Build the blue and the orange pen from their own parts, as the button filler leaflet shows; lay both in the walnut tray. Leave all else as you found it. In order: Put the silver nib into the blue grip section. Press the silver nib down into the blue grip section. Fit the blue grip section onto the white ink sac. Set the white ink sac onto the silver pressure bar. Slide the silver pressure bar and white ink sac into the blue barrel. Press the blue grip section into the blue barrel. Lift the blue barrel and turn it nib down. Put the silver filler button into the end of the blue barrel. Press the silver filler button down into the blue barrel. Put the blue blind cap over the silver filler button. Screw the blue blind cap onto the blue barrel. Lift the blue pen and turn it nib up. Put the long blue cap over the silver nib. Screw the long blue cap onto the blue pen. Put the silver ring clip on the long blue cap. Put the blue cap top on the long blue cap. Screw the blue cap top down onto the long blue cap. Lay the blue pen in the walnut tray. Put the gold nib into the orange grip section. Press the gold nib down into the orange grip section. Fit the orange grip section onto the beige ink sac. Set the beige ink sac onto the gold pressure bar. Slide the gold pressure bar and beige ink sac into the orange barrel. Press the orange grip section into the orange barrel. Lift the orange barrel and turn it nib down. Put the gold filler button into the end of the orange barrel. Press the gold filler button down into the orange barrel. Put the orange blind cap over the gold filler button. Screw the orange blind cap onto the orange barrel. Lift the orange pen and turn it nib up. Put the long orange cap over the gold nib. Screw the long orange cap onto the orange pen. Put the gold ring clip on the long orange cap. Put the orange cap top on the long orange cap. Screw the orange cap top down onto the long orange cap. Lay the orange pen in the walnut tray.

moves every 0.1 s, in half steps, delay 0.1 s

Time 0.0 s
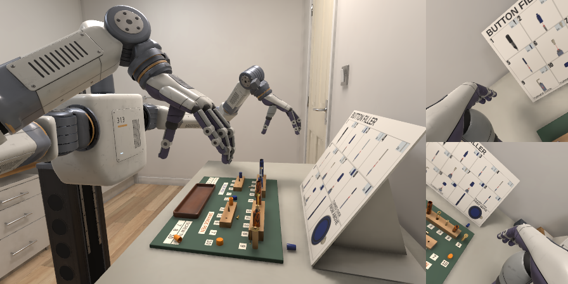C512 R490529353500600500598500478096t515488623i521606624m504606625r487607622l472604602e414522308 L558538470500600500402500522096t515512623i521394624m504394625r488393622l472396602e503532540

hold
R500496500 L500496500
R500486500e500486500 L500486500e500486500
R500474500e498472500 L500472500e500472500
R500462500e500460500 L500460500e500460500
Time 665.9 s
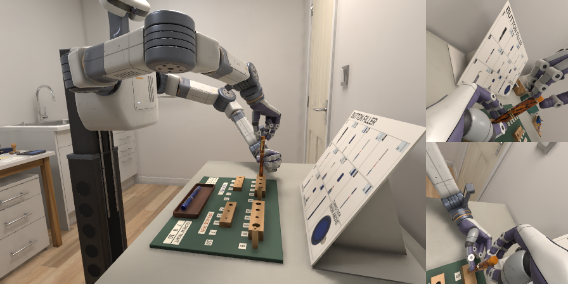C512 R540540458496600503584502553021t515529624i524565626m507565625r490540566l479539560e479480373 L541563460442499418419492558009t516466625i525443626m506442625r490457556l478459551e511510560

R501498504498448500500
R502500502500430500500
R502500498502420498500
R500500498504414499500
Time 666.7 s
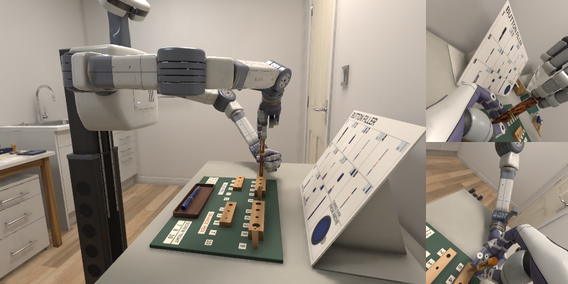C512 R540540459496600500501500600021t515529624i524565626m507565625r490540566l479539560e484493382 L541563460442499418419492558009t516466625i525443626m506442625r490457556l478459551e511510560

R500500502502396498500e541492607
R500500500502396498500
R500498500500410498500
R500500500500446500500
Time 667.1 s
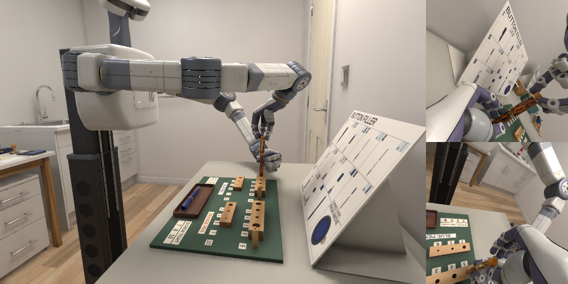C512 R540540459497600502426497568021t515529624i524565626m507565625r490540566l479539560e493493408 L541563460442499418419492558009t516466625i525443626m506442625r490457556l478459551e511510560

hold
hold
Rt500504500i500494500m500496500
R500500500
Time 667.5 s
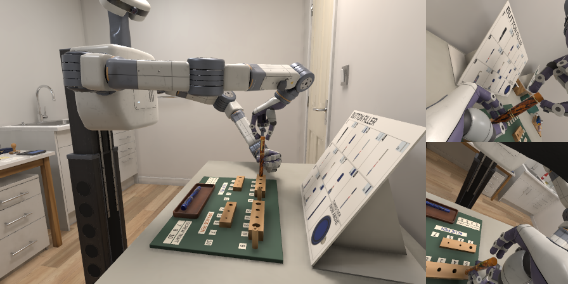C512 R540540459497600501417496556021t515529624i524565626m507565625r490540566l479539560e494492411 L541563460442499418419492558009t516466625i525443626m506442625r490457556l478459551e511510560

Rt500504500i500494500m500496500
Rt500504500i500494500m500496500
Rt500499500i500494500m500496500
Ri500499499m500495500
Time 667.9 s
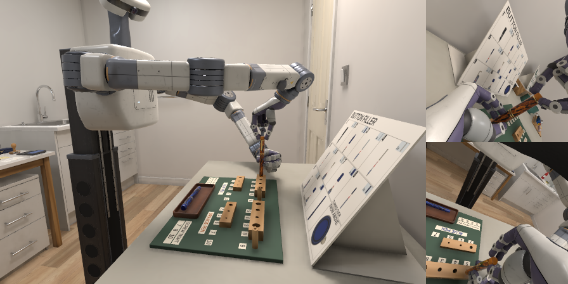C512 R540540459497600501417497556011t515533625i524558626m507559625r490540566l479539560e494492411 L541563460442499418419492558009t515466625i525443626m506442625r490457556l478459551e511510560

Ri499500499m500495500
Rm500495500
Rt500505499i499496499m500500499
Rt501510498i499494499m499499498r500501498l500501498
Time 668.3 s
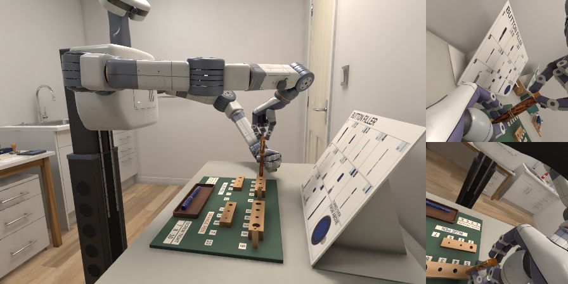C512 R540540459497600501417497556011t515530625i524557625m507555626r490540566l479539560e494492411 L541563460442499418419492558009t516466625i525443626m506442625r490457556l478459551e511510560

R500500500498512500500t501513497i499493499m499498498r500500497l501500497
R500502500498552500500t501509498i499495499r500500497l501500497e485506433
R500502498498592500500i499494498m500496499r500500497l501501497
R499500496498610500500t502508498m500495498r500500497l501500498e463510375
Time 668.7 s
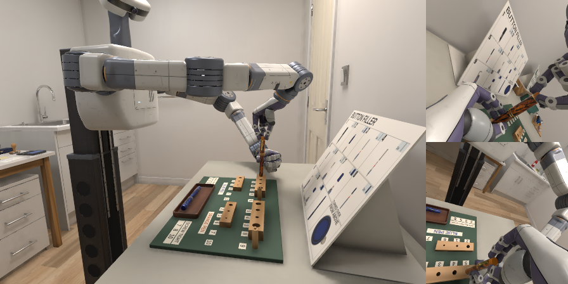C512 R540540459497600500440499580008t514533624i524555626m506556625r490540563l479539556e491494399 L541563460442499418419492558009t515466625i525443626m506442625r490457556l478459551e511510560

R498500498498612500500t502510497i499494498r500500497l500500498
R500500500498610500500t502511497i498494498r500500497l500500498e456486401
R500500502500606500500l500500498
R500500502500596500500r500501497l500501498e468450441 Lt503476490i496515494m500510495
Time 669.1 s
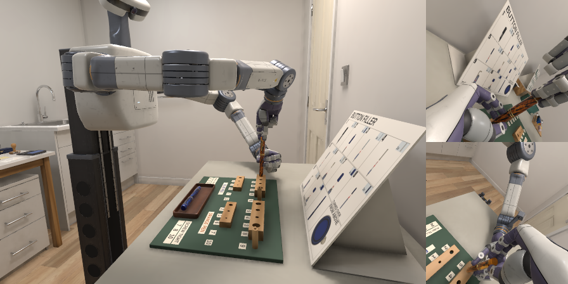C512 R540540459497600499514501599008t514533624i524555626m506556625r490540559l479540553e482491379 L541563460442499418419492558009t515466625i525443626m506442625r490457556l478459551e511510560

R498500500500588500500i499493497l500501498
R498500500500582500500
R498500502500578500500
R500500502498576502500t503511497r500501499l500501499e501478504
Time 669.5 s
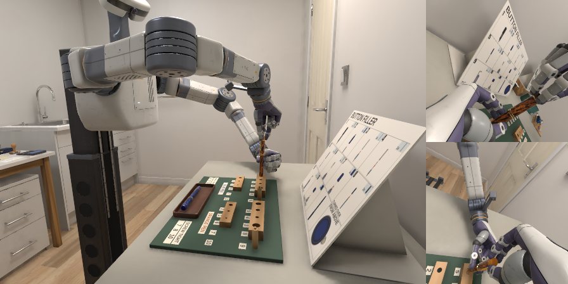C512 R540540459497600501563501577007t514533624i524554625m506556625r490541557l478541552e479482374 L541563460442499418419492558009t515466624i524443626m508442625r490457556l478459551e511510560

R500500502498582502500e509524509
R502502500498594502500e520534527
R502500498496604499500r499501499
R502498500496610499500
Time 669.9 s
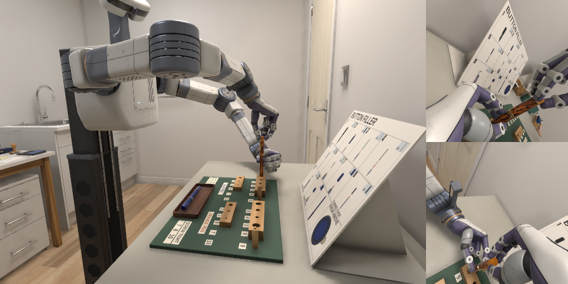C512 R540540459496600501597503526007t514533624i524554625m506556625r490542556l478542551e480483376 L541563460442499418419492558009t515466624i524443626m508442625r490457556l478459551e511510560

R502498502496612499500
R502500502496610501500e543492595
R500500500496592501500t502506498i499497499m500497499e533486582 Lt505476491i496514494m498509496
R500500500496550501500t500501500i500499500m500499500
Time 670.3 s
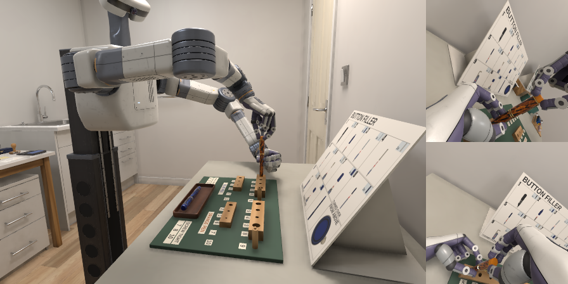C512 R540540459498600502583503444008t514533624i524555625m506556625r489542556l478542551e490482395 L541563460442499418419492558009t515466624i524443626m507442625r490457556l478459551e511510560

Rt500498500i500502500m500502500
Rt500496500i500504500m500504500
Rt500495500i501509500m500508500r500499502l500499501 Li499513495m499510495
R500500502500500500500t501497500i500509500m500508500r500499504l500499504
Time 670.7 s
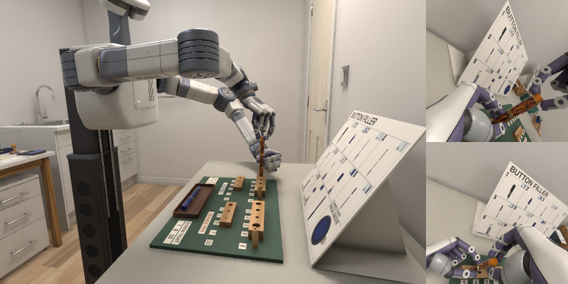C512 R540540459497600501579503439014t514530624i525558626m506559625r489542556l478542551e491481397 L541563460442499418419492558009t515466624i522443626m506442625r490457556l478459551e511510560

Rt501500500i499506500m500505500l500499503
Ri499501500m500501500r500499506l501499505
R500500498500480500500 Lt503476491i497514495
R500500498502438500500t500501500r500499505l500500503e479492447
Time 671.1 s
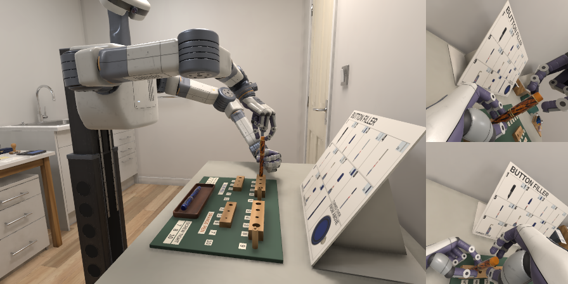C512 R540540459497600501580503440022t515528624i524565626m506565625r490541562l478540556e491481397 L541563460442499418419492558009t516466624i524443626m506442625r490457556l478459551e511510560

R500500498504402501500r500500502l500500502
R498498498504388499500r500500502e458500411
R498498498504390499500l501500501
R498500500504398499500l501500501e464498440
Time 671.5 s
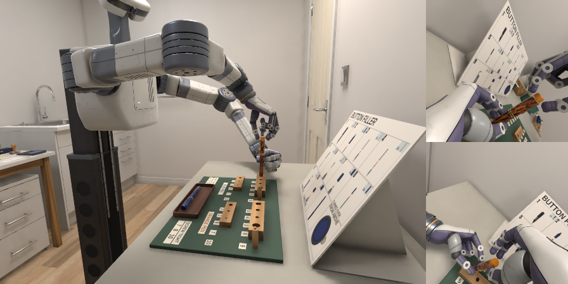C512 R540540459497600500600503504020t515529624i524564626m506565625r490540565l478540558e485481383 L541563460442499418419492558009t515466624i524443626m506442625r490457556l478459551e511510561

R500500502504410499500
R502498500504444499500l500499501
hold
R500500500
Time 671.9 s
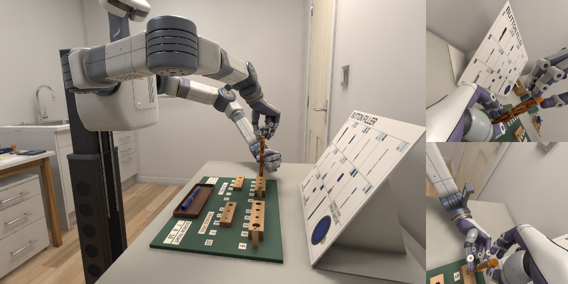C512 R540540459497600501585502553020t515529624i524564626m506565625r490540566l478539559e479482374 L541563460442499418419492558009t515466624i524443626m506442625r490457556l478459551e511510561

R500500500500500500500
Rl501500500 Li496514494
hold
hold
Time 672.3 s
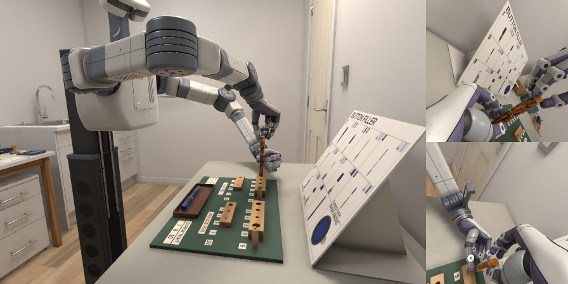C512 R540540459497600501585502553020t515529624i524564626m506565625r490540566l479539560e479482374 L541563460442499418419492558009t515466624i523443626m506442625r490457556l478459551e511510561

hold
R500502498502486500500e497496495
R501502496504468499500
R501502496504448499500
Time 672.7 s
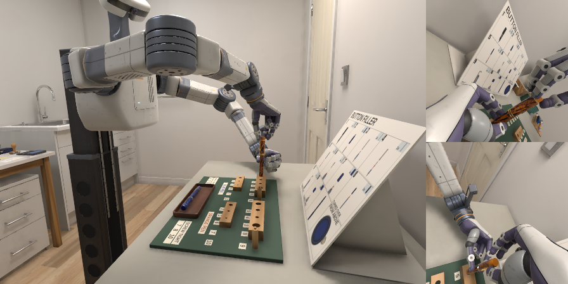C512 R540540459497600501581502559020t515529624i524564626m506565625r490540566l479539560e479481374 L541563460442499418419492558009t515466624i522443626m506442625r490457556l478459551e511510561

R500502500504430499500
R502500500502420498500e510552514
R500500500502414498500
R500500500502406498500
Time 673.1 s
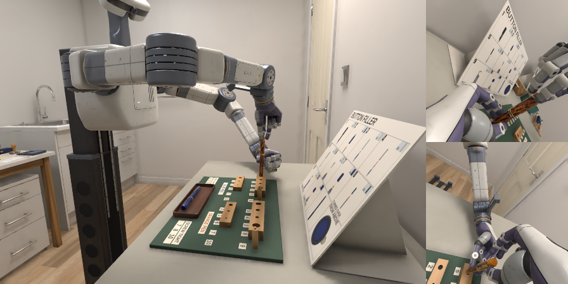C512 R540540458497600502542500591020t515529624i524564626m506565625r490540566l479539560e479488373 L541563460442499418419492558009t515466624i522443626m506442625r490457556l478459551e511510560

R500500500503402496500
R500500502503398496500
R500500502502398498500e545502595
R500500502502398498500
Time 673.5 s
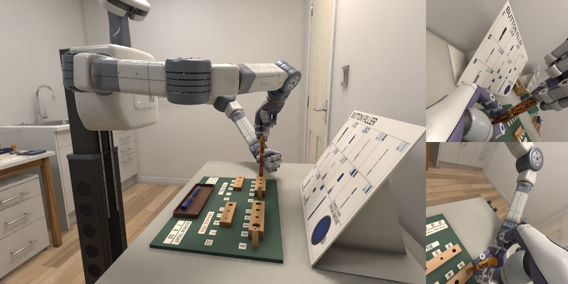C512 R540540458497600502463497593020t515529624i524564626m506565625r490540566l479539560e488496390 L541563460442499418419492558009t515466624i522443626m506442625r490457556l478459551e511510560

R500500500503398496500
R500500500503410496500
R500500500500446498500
hold
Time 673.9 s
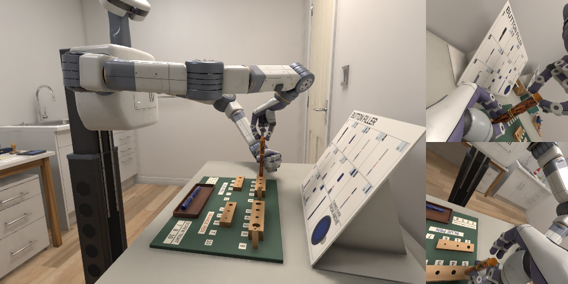C512 R540540459497600504418495556020t515529624i524564626m506565625r490540566l479539560e493494409 L541563460442499418419492558009t515466624i522443626m506442625r490457556l478459551e511510560

hold
Rt500505500i500494500m500495500
R500500500498500500500
Rt500505500i500494500m500495500 Lt503476491m500509496
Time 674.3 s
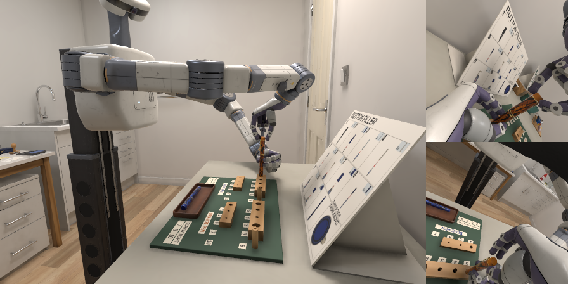C512 R540540458497600503417496556016t515531625i524561626m506562625r490540566l479539560e494494410 L541563460442499418419492558009t515466624i522443626m506442625r490457556l478459551e511510560

Rt500501500i500493500m500495500
Ri499498500m500495500
Rm500495500
Ri499501499
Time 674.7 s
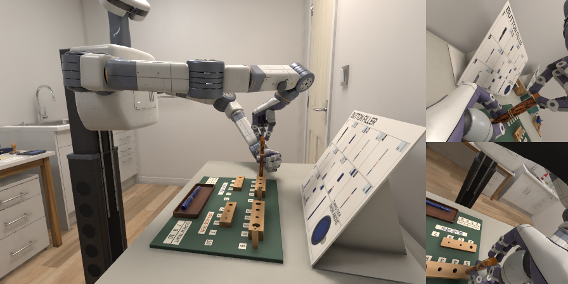C512 R540540458497600502417496556010t515532625i524558626m506556626r490540566l479539560e494494410 L541563460442499418419492558009t515466624i522443626m507442625r490457556l478459551e511510560

Rt501508498i499493498m500498499
Rt501513496i499490497m500497497r500500497l500500498
Rt501514496m500496497l501500497
R502500500500514500500r500500497e500494486
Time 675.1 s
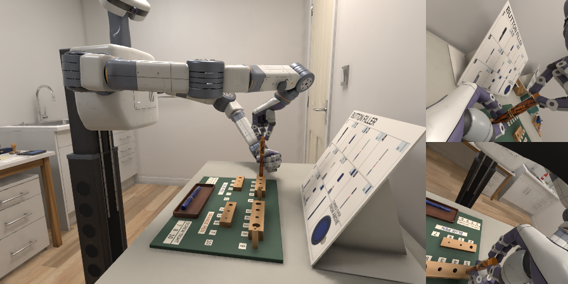C512 R540540459497600502417496556008t514533624i524556626m506556625r490540564l479539558e494494410 L541563460442499418419492558009t515466624i522443626m507442625r490457556l478459551e511510560

R502500500498552502500i498493498r500500497l501501497
R500500498498588502500t502513496m499495498
R499500496498604502500t503514496i498492498m499494497r500500497l500500498e461514379
R499498496498606502500t503515495i498492497m499493497r500501497l500500498
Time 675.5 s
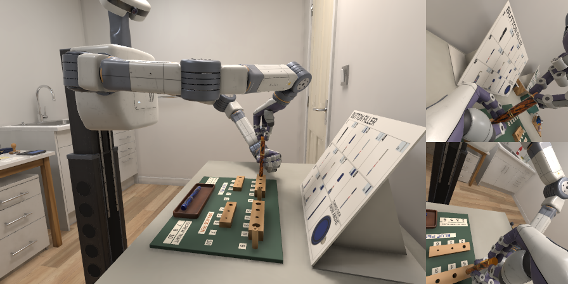C512 R540540459497600501448497585007t514534624i524555626m506556625r490540561l479540555e491495399 L541563460442499418419492558009t515466624i522443626m507442625r490457556l478459551e511510560

R498500502498608502500t503516495i498491496m500492496l500500498
R499500504500604502500r500501497l500501498e454482415
R500500502500596500500l500501498e463458434
R500498500498588500500r500501498
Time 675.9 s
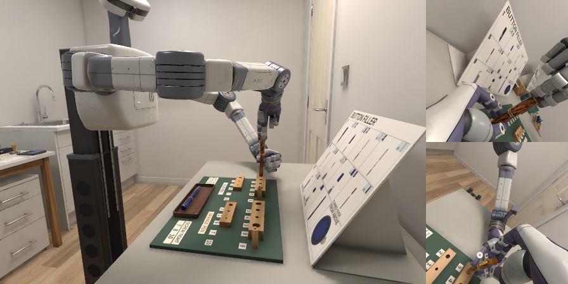C512 R540540458497600502521499598007t514534624i525555625m506556625r490541558l478540553e482494379 L541563460442499418419492558009t515466624i522443626m507442625r490457556l478459551e511510560

R500500500498582502500e483440475
R500498502500578502500
R500500502500578502500t504516495m499493497r500501499l500501499e497478495
R500498502498584502500e507532505
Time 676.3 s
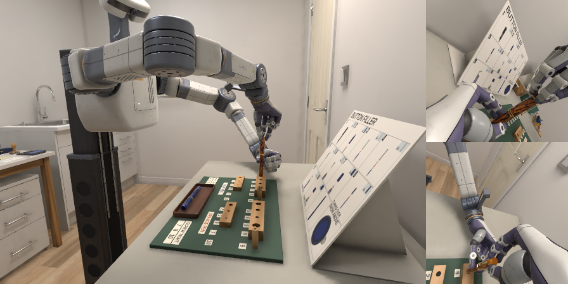C512 R540540458497600502571501570007t514534624i525555625m507556625r490542557l478541551e478482373 L541563460442499418419492558009t515466624i522443626m507442625r490457556l478459551e511510561

R500502500498594502500
R502502498498574500500
R504496501498536500500
Rt507514496i498493498r499501500
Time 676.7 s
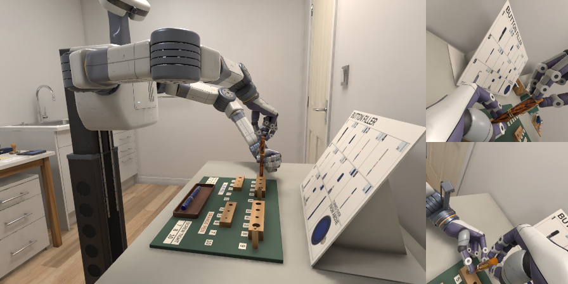C512 R540540459497600502598502522006t512534624i525554625m506556625r490542556l478542551e481486376 L541563460442499418419492558009t515466624i522443626m507442625r490457556l478459551e511510560

Rt508515495
R500500498500500500500t508516495i497492497m500492496
Ri496490496
Ri496489496
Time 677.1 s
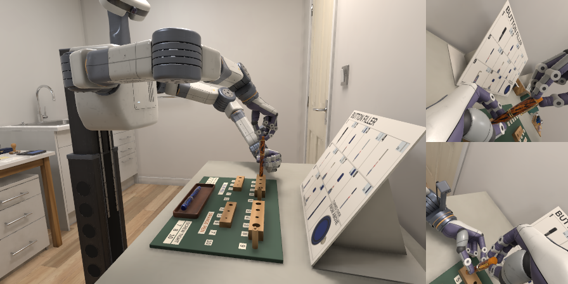C512 R540540458497600502598502521006t513535624i525556626m506555625r489543556l478542551e481486376 L541563460442499418419492558009t515466624i522443626m507442625r490457556l478459551e511510560

hold
hold
R500500500500504500500
R500500500500524500500t508518494i497487495m499492497
R498500500498546502500t508519493i497486494m499492496 Li499513494m499510495
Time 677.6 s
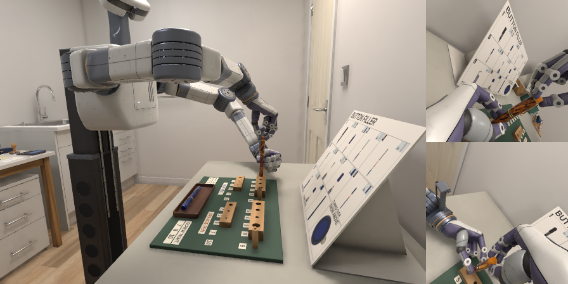C512 R540540458497600503598502520006t513535624i525556626m506555625r489543556l478542551e481486377 L541563460442499418419492558009t515466624i522443626m507442625r490457556l478459551e511510560

R500500502498558502500
R502500502498556502500t509519493m500494497
R500500500498536500500
hold
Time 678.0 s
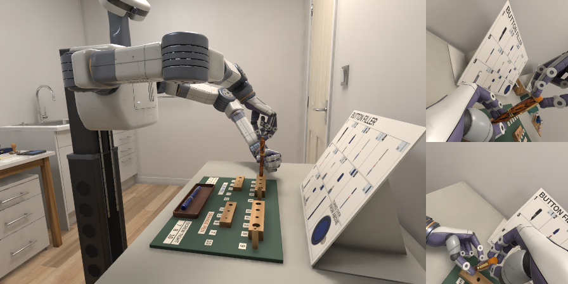C512 R540540459497600503599503484005t513535624i526554625m506555625r489543556l478542551e485486383 L541563460442499418419492558009t515466624i524443626m507442625r490457556l478459551e511510560

Rm500491495
hold
hold
hold
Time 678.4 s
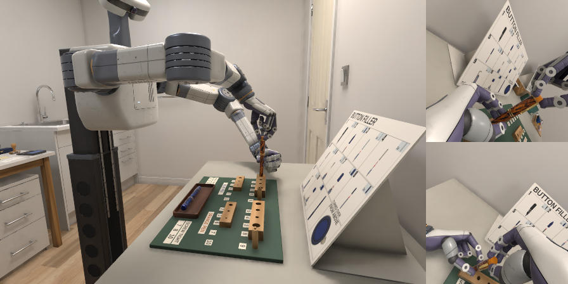C512 R540540458498600502598503478005t513535624i526554625m506556625r489543556l478542551e486486385 L541563460442499418419492558009t515466624i524443626m507441625r490457556l478459551e511510560

R500500500500524502500
R500500500500550502500
R500500502498560502500
R500500502498556502500t510519493i495488495e521498550
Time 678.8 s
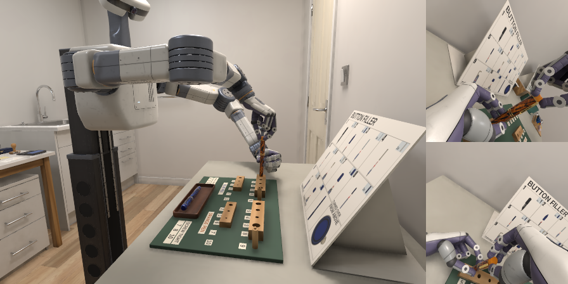C512 R540540458497600503590503457005t513535624i526554625m507556625r489543556l478542551e489487391 L541563460442499418419492558009t515465624i524442626m507441626r490457556l478459551e511510560

R500500500498536500500 Lt504478492i497514495m498512495
hold
R500500498500502500500
hold
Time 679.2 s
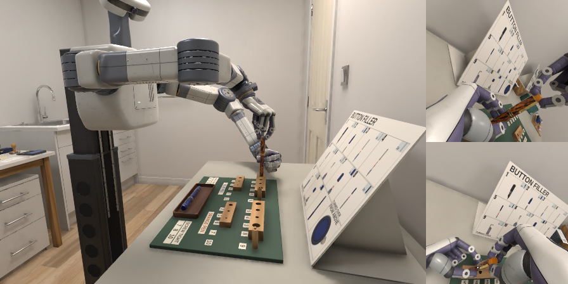C512 R540540458498600502579503439005t513535624i525554626m507556625r489543556l478542551e490486395 L541563460442499419419492558009t515465624i525442626m506441626r490457556l478459551e511510560

hold
Rt512519493
hold
hold
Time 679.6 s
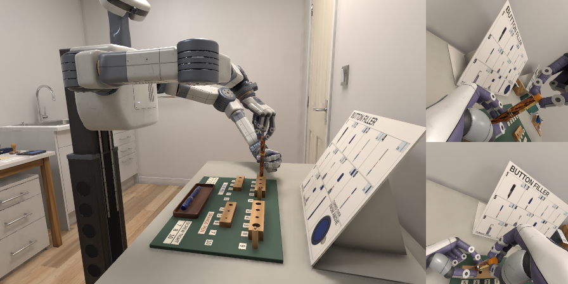C512 R540540458498600502579503439005t513535624i525555626m507556625r489543556l478542551e490486395 L541563460442499419419492558009t515465624i525442626m506441626r490457556l478459551e511510560

R500500500500536502500e512498532 Li496515494m500513493
R500500500498564502500e516476557 Le500502500
R499500504498550502500
Re505484521
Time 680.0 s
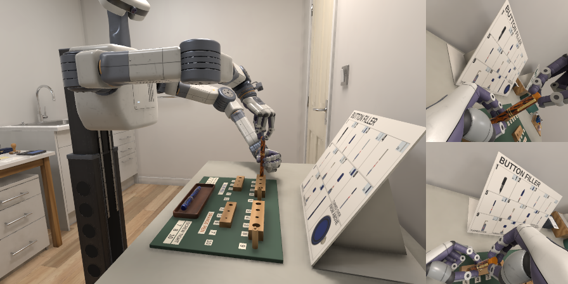C512 R540540458497600503564504423006t514535624i525555626m507556625r489543556l478542551e492484401 L540563459442499419419492558008t515465624i523442626m507442626r490457556l478459551e511510560

R498500498500504500500
hold
Rm499494497
Rt503520493i496485494
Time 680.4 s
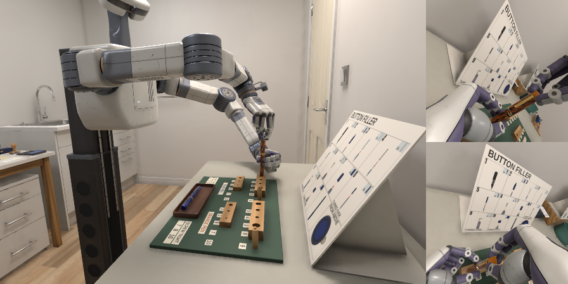C512 R540540458498600502557503418005t520535624i525556626m506553624r489543556l478542551e492482403 L540563459442499419419492558006t516464624i523443626m507442625r490457556l478459551e511510560

hold
hold
Rt501519493m500495498
Lt502485495i499510497m498509496
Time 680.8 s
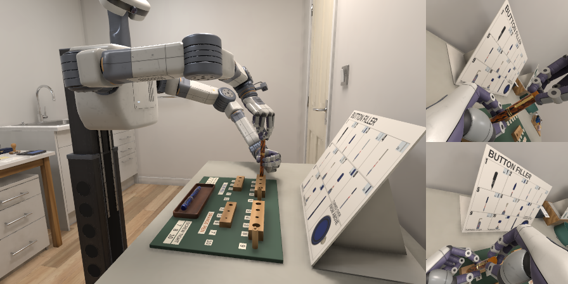C512 R540540458498600502557503418005t520535624i526555626m506553624r489543556l478542551e493482403 L540563459442499419419492558006t516464624i523443626m507442625r490457556l478459551e511510560

Lt501495499i500503499m499503499
Lt500501500i500499500m500499500
Lt500503500i499497500m501497500
Lt500504499i500495499m501495499
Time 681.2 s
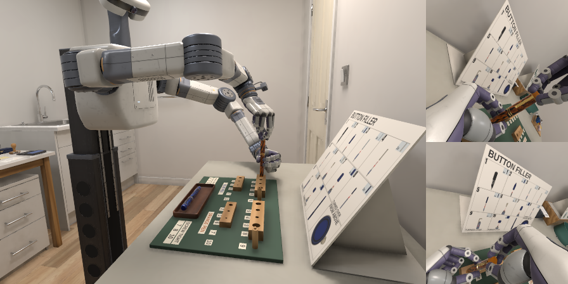C512 R540540458498600502557503418005t519535624i526555626m506554624r489543556l478542551e493482403 L540563459442499418419492558010t516466624i523441626m507441626r490457556l478459551e511510560

Rt500519493 Lt500505500i500494499m500495499r500501504l500500503
Lt500504500r500501503l500501503
Li500498500m499499500r500502507l501502506
Lt500499500r500501504
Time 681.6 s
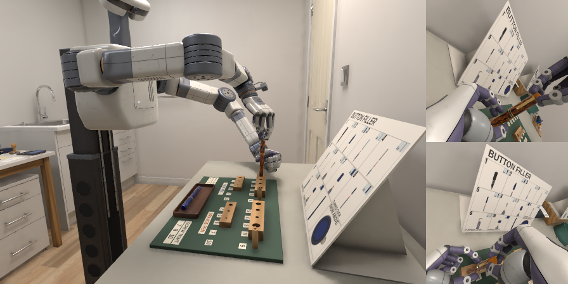C512 R540540458498600502557503418005t518535624i526555626m506554624r489543556l478542551e493482403 L541563460442499418419492558020t515471624i523436625m507436625r490458558l478459553e511510560

Ll500500503
Lr500500502l500500502
Lr500500502l500500502
Rt500519493
